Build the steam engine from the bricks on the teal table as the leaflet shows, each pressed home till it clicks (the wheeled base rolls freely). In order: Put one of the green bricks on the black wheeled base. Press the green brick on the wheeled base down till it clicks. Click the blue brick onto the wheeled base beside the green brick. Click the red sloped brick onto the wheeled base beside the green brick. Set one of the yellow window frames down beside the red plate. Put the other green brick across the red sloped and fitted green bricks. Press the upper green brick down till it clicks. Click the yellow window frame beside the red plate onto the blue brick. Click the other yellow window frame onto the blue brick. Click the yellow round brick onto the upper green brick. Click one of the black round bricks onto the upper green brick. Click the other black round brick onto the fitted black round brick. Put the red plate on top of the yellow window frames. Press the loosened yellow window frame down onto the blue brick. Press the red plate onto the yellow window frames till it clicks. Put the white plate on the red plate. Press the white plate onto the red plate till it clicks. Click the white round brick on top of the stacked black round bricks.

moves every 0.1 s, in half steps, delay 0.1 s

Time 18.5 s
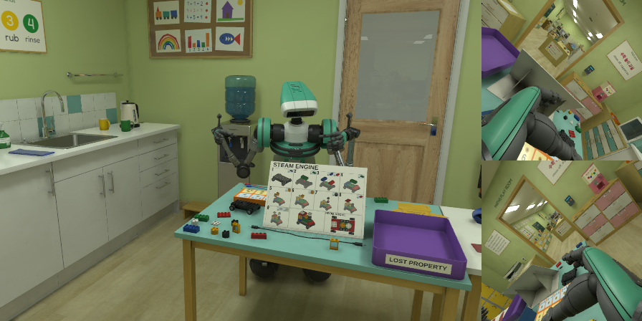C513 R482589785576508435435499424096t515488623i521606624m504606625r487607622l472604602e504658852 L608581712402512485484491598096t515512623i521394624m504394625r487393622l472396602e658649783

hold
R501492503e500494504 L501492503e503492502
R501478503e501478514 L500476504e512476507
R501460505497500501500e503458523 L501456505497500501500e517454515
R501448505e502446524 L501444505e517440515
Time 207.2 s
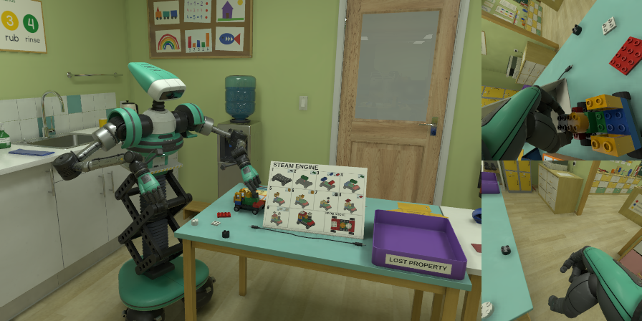C513 R425627600538591517540501408030t515516624i515578625m506544574r490540566l478539559e313598636 L518640673544590501494502600017t515475624i515431626m506455563r490457556l478458551e495593781

R598524502e593554475 Lt500502500i500498500
R605522503 L500494500t500506500i500495500m500501502r500501501l500501501
R607520502500498496500 L500476500502498501500t500507500i500494500m500501505r500501502
R606520504 L501462503500496504500t500505500m500500506r500502506l501502505
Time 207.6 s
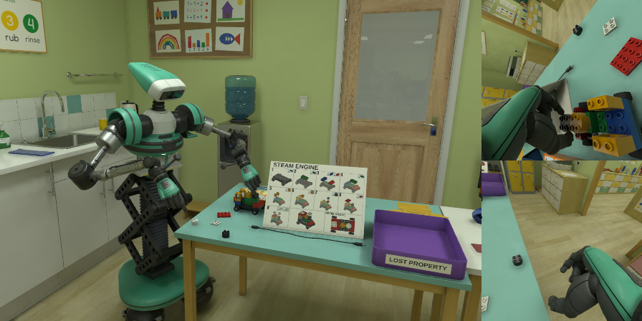C513 R445632601539590518541501409030t515516624i515578625m506544574r490540566l478539559e331607630 L518639672544590502494501600023t515479624i515427626m506455564r490458556l478459551e496592780

R605522503 L500460504498486511500m500500506r500501504l501501504
R605522503501498498500 L502468508499476518500m500500506
R605528503502498497500 L505474515497470521500m500501505r500502503l500500502
R603532502 L506480522497470521500r500502503
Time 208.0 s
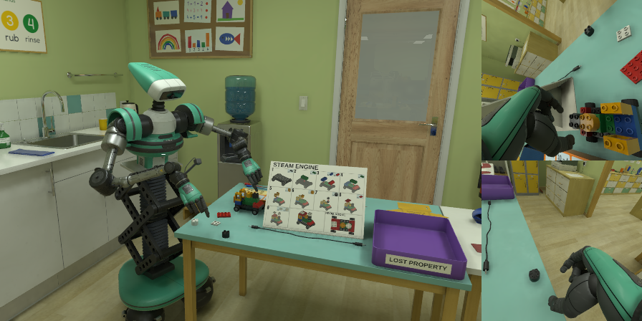C513 R467636601540590520543501410030t515516624i515578625m506544574r490540566l478539559e353615630 L518632674535593505482501598028t514483624i515424626m506456572r490459561l479460555e496591780

R589542503500500496500 L503484530494470522500r500501503l500500502
R572548503 L501486533492470521500r500500502l500500502
R543548502 L502488536492470521500
R520542502501500498500 L503490539492470521500r500499501l501500502
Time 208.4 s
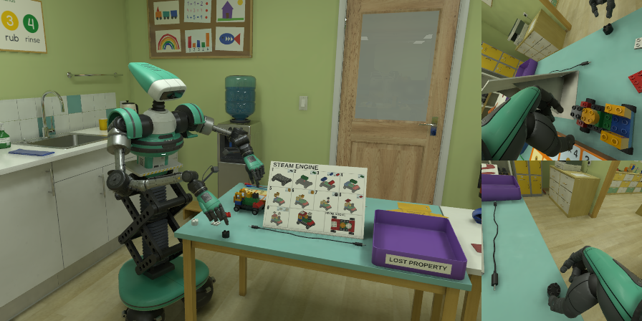C513 R484645601541589520543500410030t515516624i515578625m506544574r490540566l478539559e370616634 L518629680519598507461501592028t514483624i515424626m506457574r490461565l478461558e496589783

R504526500 L503492543491468520500r500499501
L502494545490470517500
L503494546488470516500
L502496548487470518500
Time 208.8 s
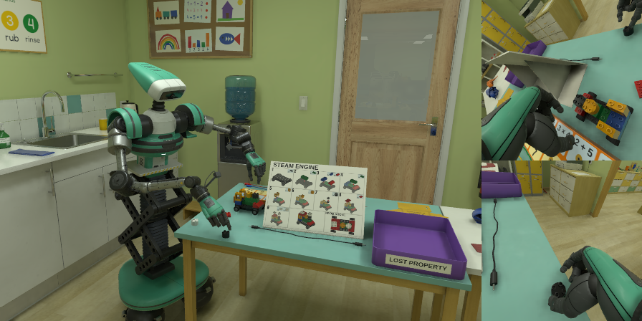C513 R486649601542588521543500410030t515516624i515578625m506544574r490540566l478539559e372617635 L518627689504600502441501581028t514483624i515424626m506457574r490460566l479461560e495587791

L501496547487470518500
L502496545485470517500
L502498545484470516500
L502498545484470516500
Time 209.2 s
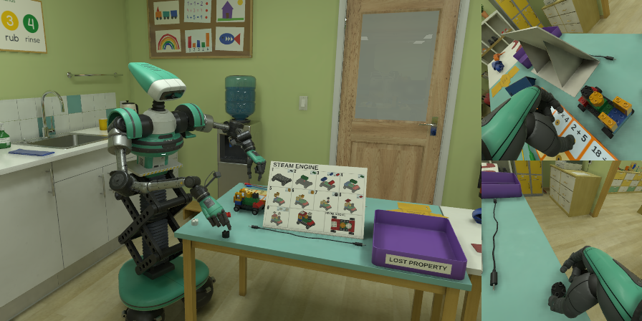C513 R486649601542588521543500410030t515516624i515578625m506544574r490540566l478539559e372617635 L518627698493599491425501566028t514483624i515424626m506457574r490460566l479461560e491582802

L500498544483470513500
L500496544481470512500
L498498543482470511500
L499496541482470511500
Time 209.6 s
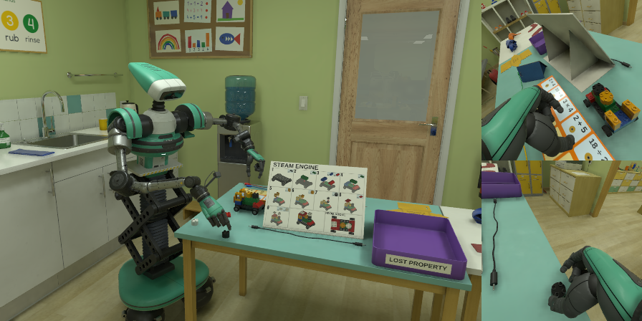C513 R486649601542588521543500410030t515516624i515578625m506544574r490540566l478539559e372617635 L518626708487596474411501545028t514483624i515424626m506457574r490460566l479461560e484569815

L500496539481470510500
L499494537481472510500
L498496524487482506500
L499498509
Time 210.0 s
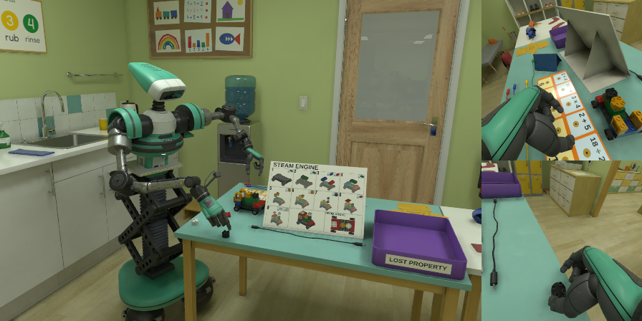C513 R485649601542588521543500410030t515516624i515578625m506544574r490540566l478539559e372617635 L518625714488591460404500529028t514483624i515424626m506457574r490460566l479461560e480560820

hold
hold
hold
hold
R496514500
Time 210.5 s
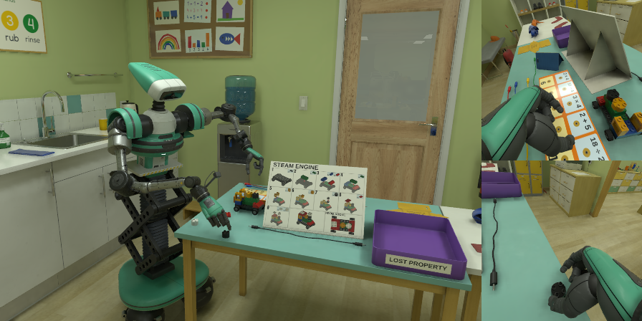C513 R486649601542588521543500410030t515516624i515578625m506544574r490540566l478539559e372617635 L518625714488591460404500528028t514483624i515424626m506457574r490460566l479461560e479558820

R493528496
R493536496
R497532498498498499500
R499526502
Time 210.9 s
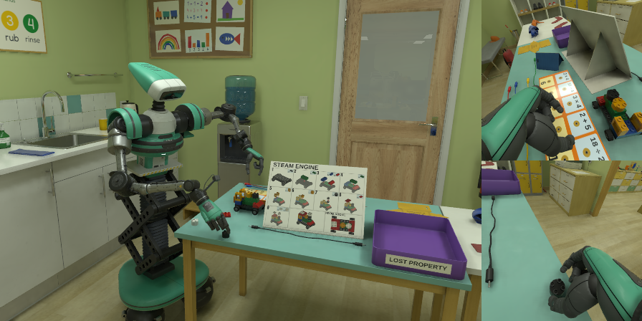C513 R485654600542588521543500410030t515516624i515578625m506544574r490540566l478539559e371618636 L518625714488591460404500528028t514483624i515424626m506457574r490460566l479461560e479558820

R500518500
R500510500
hold
hold
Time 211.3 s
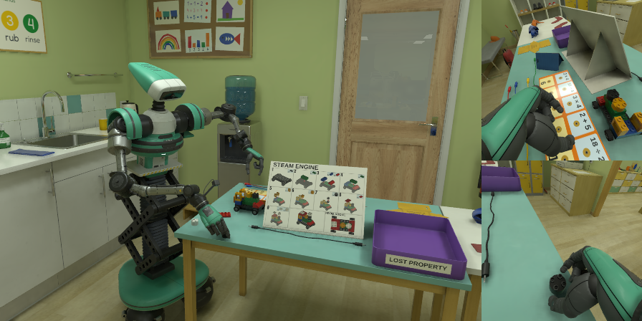C513 R484658600542588520544500410030t515516624i515578625m506544574r490540566l478539559e371619637 L518625714488591460404500528028t514483624i515424626m506457574r490460566l479461560e479558820

hold
Rt500506500i500495500
Rt500511500i500489500
Rt500512500i500489500
Rt500504500i500495500
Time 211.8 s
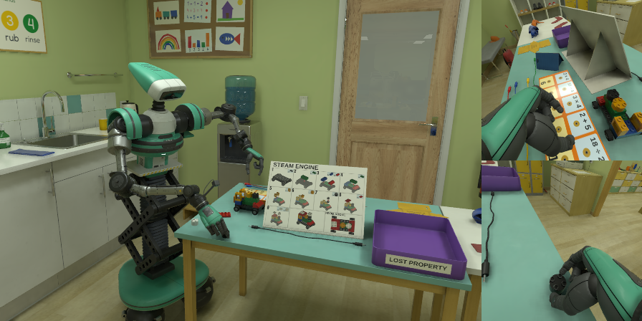C513 R484658600542588520544500410019t515524624i515571625m506544574r490540566l478539559e371619637 L518625714488591460404500528028t514483624i515424626m506457574r490460566l479461560e479558820

Rt500506499i501493499m500500499r500500499
Rt501516495i502484495m500500497r500500497l501501498
Rt503525491i504475491m500500497
Rm500500497r500500497l501501497
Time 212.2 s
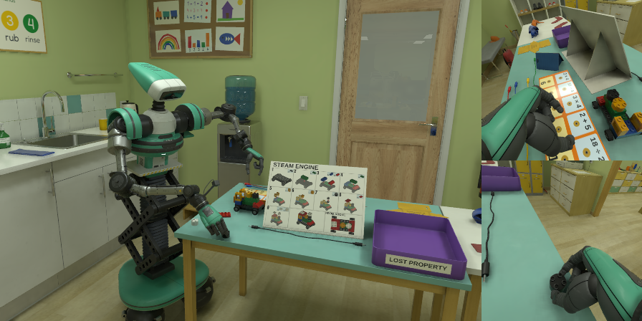C513 R484658600542588520544500410014t515527624i515568625m506544572r490540564l479539558e371619637 L518625714488591460404500528028t514483624i515424626m506457574r490460566l479461560e479558820

Rt503525492i504475491m500500497r500500497
Rt502525492m500500497r500500497l500500498
Rm500500497r500500497l500500498
hold
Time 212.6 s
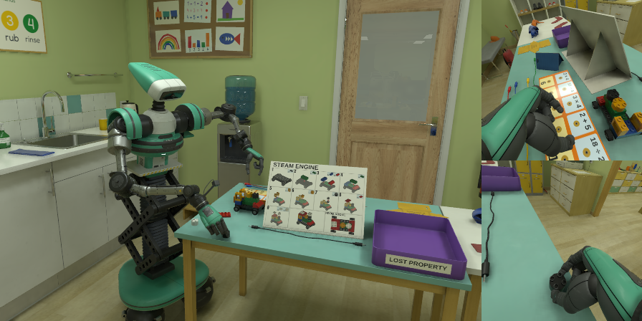C513 R484658600542588520544500410013t515527624i517567625m506544568r490540561l479540555e371619637 L518625714488591460404500528028t514483624i515424626m506457574r490460566l479461560e479558820

Rm500500497r500501497l500501498
R500488500 L506500506
R501466503500502500500t504525492m500500497l500501498 L517500519
R507446516 L529500533
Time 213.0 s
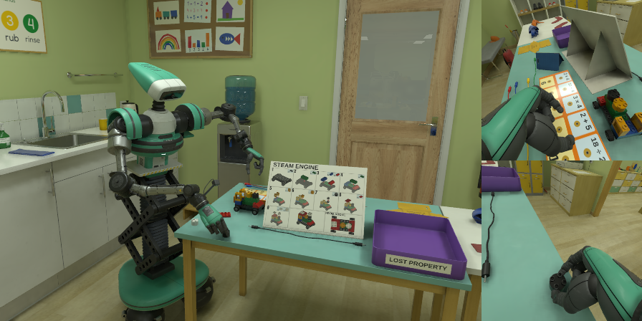C513 R484657600542588520544500410013t515527624i517567625m506544565r490541558l478541553e371619637 L519625715488591460404500528028t514483624i515424626m506457574r490460566l479461560e479558821

R517434538500504500500m500501498r500501499e514492496 L539500548
R528434560500504500500 L542500552
R537440575500504500500 L539500548e482476511
R540450583500504500500r499501499l500501499 L529502533
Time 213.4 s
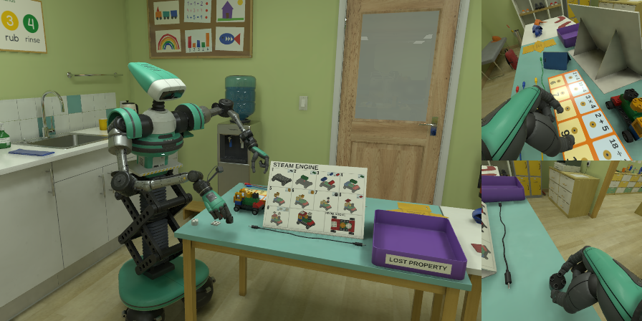C513 R490643611543588519541499409014t516527624i517567625m506545562r490542557l478541552e375618638 L528625725488591460404500528028t514483624i515424626m506457574r490460566l479461560e474551823

R542454587500504500500 L514500515
R541464589
R543464590500502500500e551492516 L500498500
R542466591500502500500e552482507
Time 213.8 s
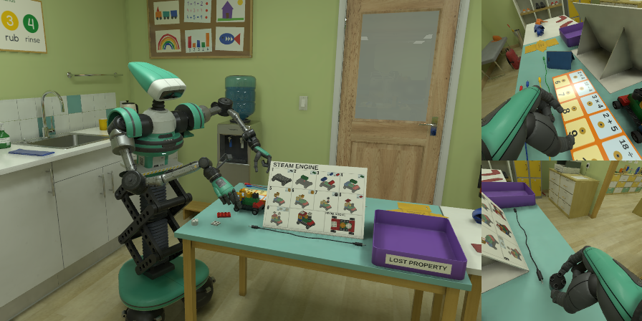C513 R497635627543588518539499408014t516527624i517567625m506545562r490542556l478542551e383618642 L530625727488591460404500528028t514483624i515424626m506457574r490460566l479461560e474550823

R542470591502504501500e554482518
R543472592
R543474592500502500500
R543478592500502500500e558484543
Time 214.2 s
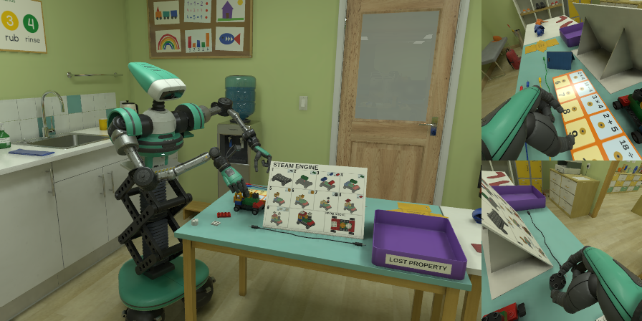C513 R506629646544588517537500407014t516527624i517567625m506545562r490542556l478542551e394615647 L530625727488591460404500528028t514483624i515424626m506457574r490460566l479461560e474550823

R544480595500504500500e557468529
R543488592e557454517
R539496585501504498500e551452516
R527512564500504500500e539462513
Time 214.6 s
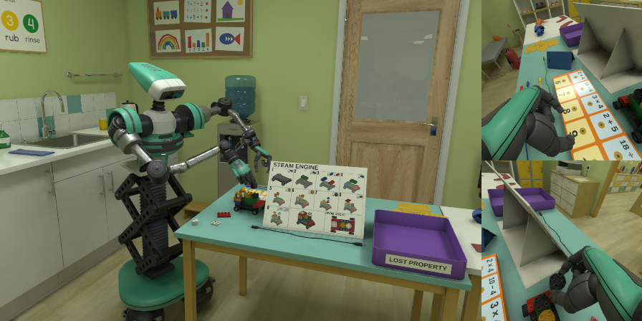C513 R515626665545588516535499406014t516527624i517567625m506545562r490542556l478542551e406609653 L530625727488591460404500528028t514483624i515424626m506457574r490460566l479461560e474550823

R516524537500504500500t504525491r500501500e521476503
R506524513e507488495
R502512501e500496496
Re499500497
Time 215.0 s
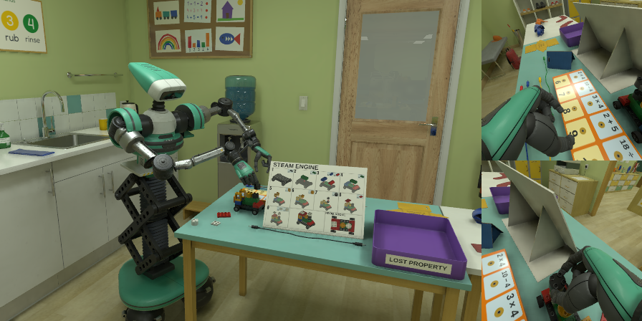C513 R519630672545588514532499405014t517527624i517567625m506545562r490543556l478542551e412603655 L530625727488591460404500528028t514483624i515424626m506457574r490460566l479461560e474550823

hold
hold
R492504498e495498493
R486512496499500502500e492496486
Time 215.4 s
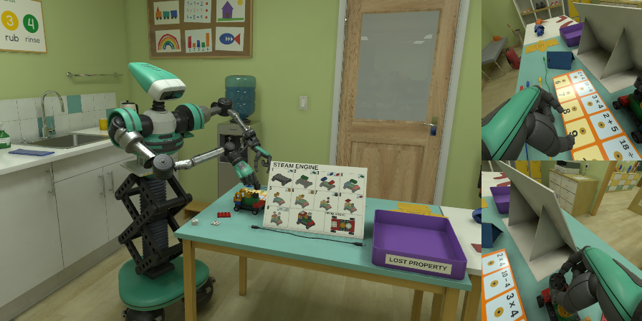C513 R519630672545588515532499405014t517527624i517567625m506545562r490543556l478542551e412603654 L530625727488591460404500528028t514483624i515424626m506457574r490460566l479461560e474550823

R488514497e495494485
R494514499499500502500e499494490
R500512500e502494492
R500512500e501494494
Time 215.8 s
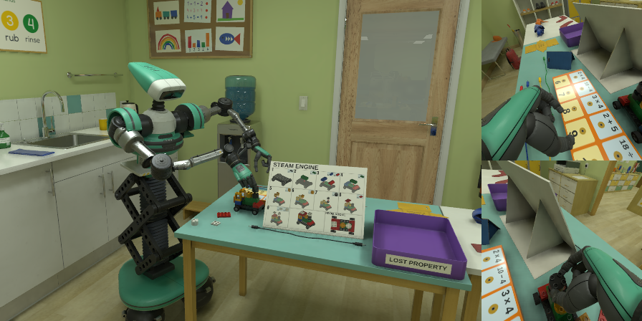C513 R516634672544589514532499405014t517527624i517567625m506545562r490543556l478542551e410602652 L530625727488591460404500528028t514483624i515424626m506457574r490460566l479461560e474550823

R500508500e500496496
hold
hold
hold
hold
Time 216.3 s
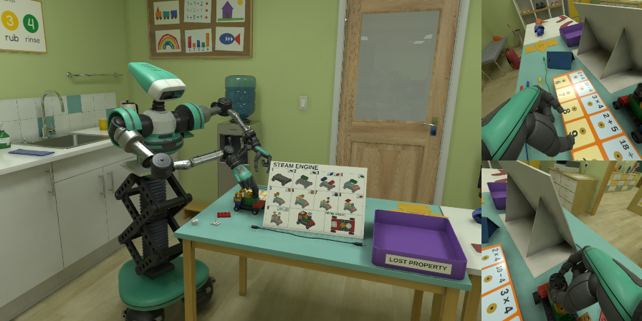C513 R517635671544589514532499405014t517527624i517567625m506545562r490543556l478542551e411601651 L530625727488591460404500528028t514483624i515424626m506457574r490460566l479461560e474550823

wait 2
Re503492495
R500500500
R501504498e502486492
R500508500e502488492
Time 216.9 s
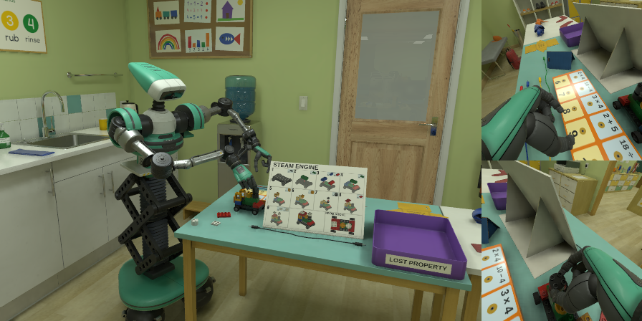C513 R517635671544589514532499405014t517527624i517567625m506545562r490543556l478542551e411600650 L530625727488591460404500528028t514483624i515424626m506457574r490460566l479461560e474550823

R498508499e502488492
R498510499e502492492
R498512499499500502500e501492494
R498516499e500496496
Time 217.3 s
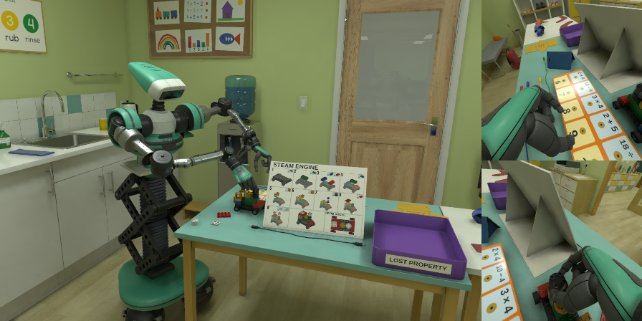C513 R517636671545588514532499405014t518528624i517568625m506545562r490543556l478542551e412598649 L530625728488591460404500528028t514483624i515424626m506457574r490460566l479461560e474550823

R498520499
R498522499
R497524498
R500500500
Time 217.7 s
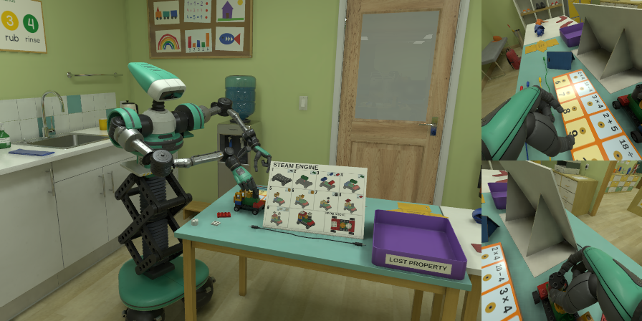C513 R516637671545588514533498406014t519527624i517567625m506545562r490543556l478542551e412597648 L530625728488591460404500528028t514483624i515424626m506457574r490460566l479461560e474550823

R503498499501500503500t499525492
hold
R500502500
hold
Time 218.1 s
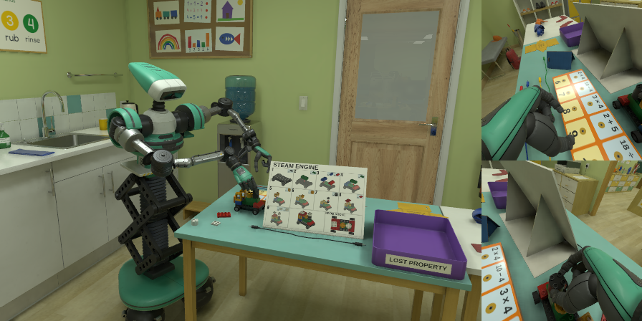C513 R517637671544589514533498406014t517527624i517567625m506545562r490543556l478542551e412597648 L530625727488591460404500528028t514483624i515424626m506457574r490460566l479461560e474550823

hold
Rt502526491
hold
hold
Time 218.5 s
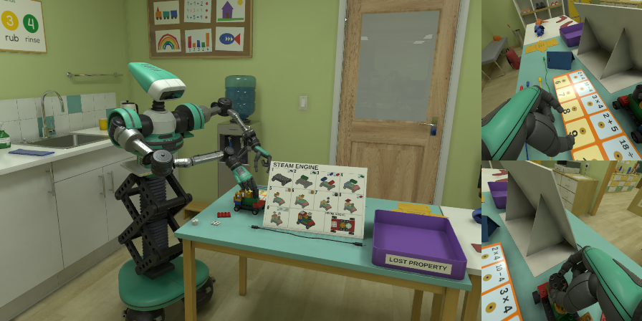C513 R517637671544589514533499405014t517527624i517567625m506545562r490543556l478542551e412597648 L530625727488591460404500528028t514483624i515424626m506457574r490460566l479461560e474550823

hold
Rt501517495i501483495
R498500499t500504499i500496499e503488495
Rt500499500i500501500e505482491
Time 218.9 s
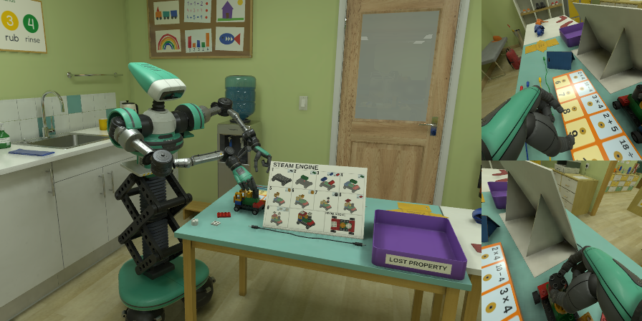C513 R517637671544589514533499406015t517526624i516568625m506545562r490543556l478542551e412596648 L530625727488591460404500528028t514483624i515424626m506457574r490460566l479461560e474550823

R500498500t500499500i501501500
Rt500499500i500502500
R500494500t500498500i500502500
R500484500t500492500i500507500m500499503r500499502l500499501
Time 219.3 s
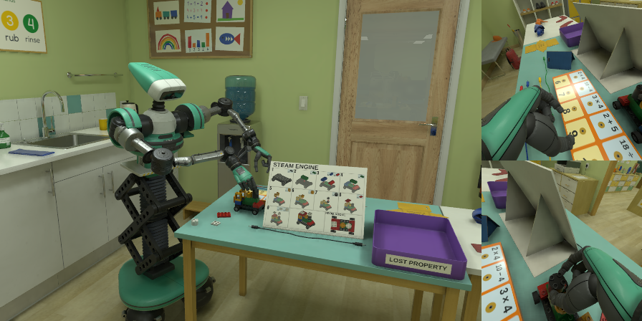C513 R517637671544589514533499405019t517524624i516570625m506545562r490543556l478542551e413595647 L530625727488591460404500528028t514483624i515424626m506457574r490460566l479461560e474550823

R500472500t499493500i499506500m500499507r500500504l501497503
R499464502i499503500m500499508r500499504l500499503e505480491
R500460500t499499500m500500506r500497504l500500504
R498460499t499500500i499500500m500500505r500498504l501499505
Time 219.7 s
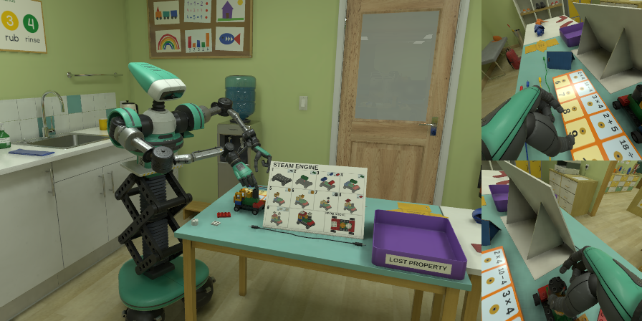C513 R516631671544589514533499405027t516517624i516576625m506543570r490542560l478540554e413593646 L530625727488591460404500528028t514483624i515424626m506457574r490460566l479461560e474550823

R500462500r500498503l501500503
R500476500r500500502l500500502
Rr500500502l500500502
hold
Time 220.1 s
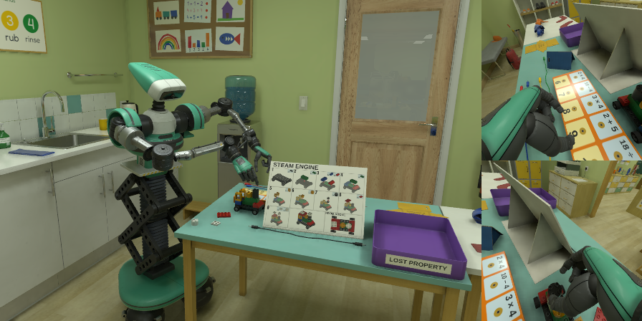C513 R517625671544589514533499405027t515517624i515576625m506543574r490540564l478540558e414590645 L530625727488591460404500528028t514483624i515424626m506457574r490460566l479461560e474550823

Rr500500502
hold
Rt500497501i500505501
Rt500488502i500514502
Rt499478500i500522500
Rt500476498i501523497
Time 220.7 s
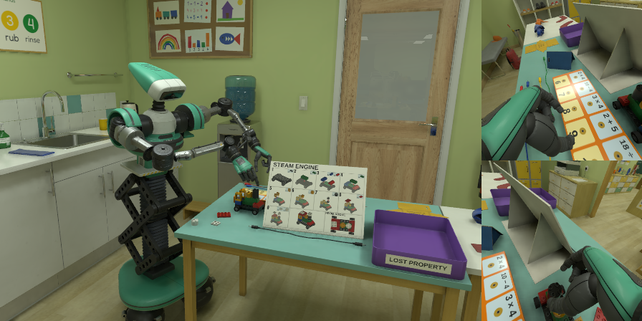C513 R517625671544589514533499405041t515509626i515586627m506543574r490540566l478540559e414590645 L530625727488591460404500528028t514483624i515424626m506457574r490460566l479461560e474550823

Rt500483497
Ri500507498
hold
hold
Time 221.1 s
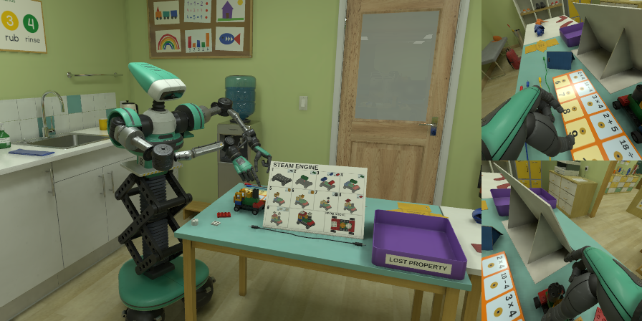C513 R517625671544589514533499405072t515488623i515606624m506543574r490540566l478540559e414590645 L530625727488591460404500528028t514483624i515424626m506457574r490460566l479461560e474550823

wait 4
R481502493499502506500t500506502i500493502
R460508489496506514500t500512502i500487502
R439514481495510520500t500515500i500484497
R425518477493512524500i500488494e481502477
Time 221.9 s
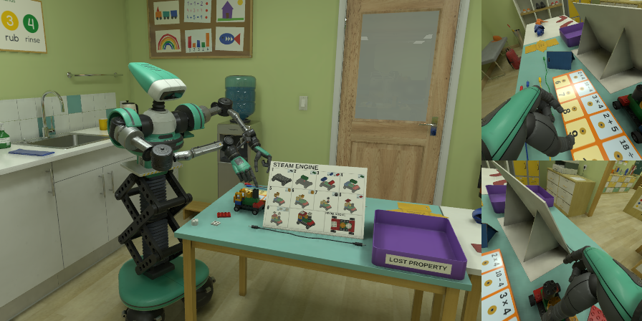C513 R513626670540591512531499405062t515494625i515598625m506543574r490540566l478540559e413590644 L530625727488591460404500528028t514483624i515424626m506457574r490460566l479461560e474550823

R417526472492512525500t500507494i500490487e477504473
R414534473494512526500t500509488i500496492e474510473
R417544475497512526500t500509486i500496492e471518478
R424552476498512524500t500506496i500497498e471520483
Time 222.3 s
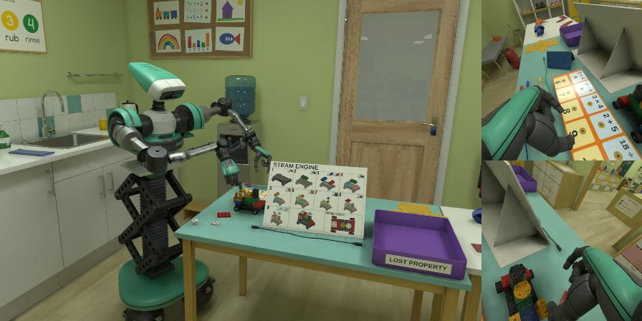C513 R496631664525597505522499403039t515509619i515582614m506543574r490540566l478540559e408592639 L530625727488591460404500528028t514483624i515424626m506457574r490460566l479461560e474550823

R432564477496510523500t500506501i501490495m500500498r500501498l501500498
R439574481496510523500t500500497i500500498m500500501r500501500l501499500
R457576487497510521500t500503497i500498500m500500499r500500499
R473574491498508520500t500497496i499504500m500500501r500500501l500500501
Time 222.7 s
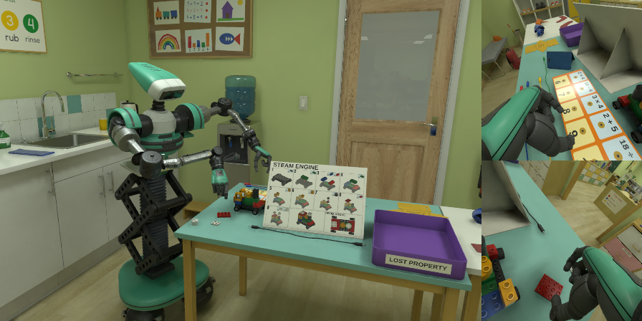C513 R481644660510600501515500401028t515516613i516575609m506543573r490540565l479539559e402597636 L530625727488591460404500528028t514483624i515424626m506457574r490460566l479461560e474550823

R488560497499506513500t500498498i500502500
R496544500
R500522500i500501500
R500506500500500500500
